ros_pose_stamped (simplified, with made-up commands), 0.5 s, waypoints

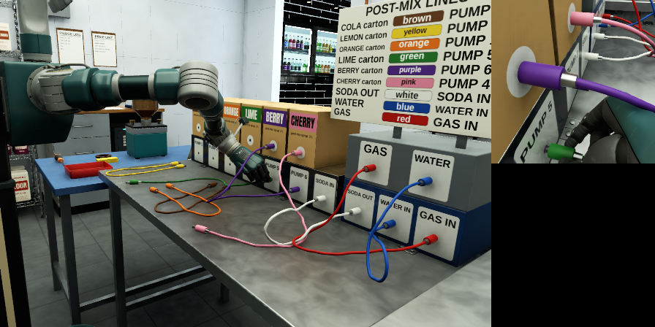R 609 -364 876, 59 -10 -80, -16 -99 0, 3, tips 15 33 124, 16 58 126, 7 44 64, -10 43 56, -22 42 51. Base. Camera -248 -1133 1195, 69 69 -23, 71 -70 3
pose: {position: {x: 0.6088, y: -0.3643, z: 0.8758}, orientation: {x: 0.946, y: -0.078, z: 0.314, w: 0.025}}
gripper: {position: 0.0026}
thumb: {thumb_x: 0.0146, thumb_y: 0.0335, thumb_z: 0.1239}
index: {index_x: 0.0159, index_y: 0.0577, index_z: 0.1256}
middle: {middle_x: 0.0067, middle_y: 0.0445, middle_z: 0.0635}
ring: {ring_x: -0.0104, ring_y: 0.0428, ring_z: 0.0561}
little: {little_x: -0.0216, little_y: 0.0419, little_z: 0.0512}
base: {forward: 0.0000, left: 0.0000, turn_left: 0.000}

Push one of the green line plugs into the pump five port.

pose: {position: {x: 0.6212, y: -0.3596, z: 0.8765}, orientation: {x: 0.942, y: -0.107, z: 0.316, w: 0.037}}
gripper: {position: 0.0000}
thumb: {thumb_x: 0.0219, thumb_y: 0.0741, thumb_z: 0.1023}
index: {index_x: 0.0256, index_y: 0.0152, index_z: 0.0979}
middle: {middle_x: 0.0066, middle_y: 0.0446, middle_z: 0.0627}
ring: {ring_x: -0.0106, ring_y: 0.0430, ring_z: 0.0557}
little: {little_x: -0.0211, little_y: 0.0419, little_z: 0.0515}
base: {forward: -0.0001, left: -0.0005, turn_left: 0.000}
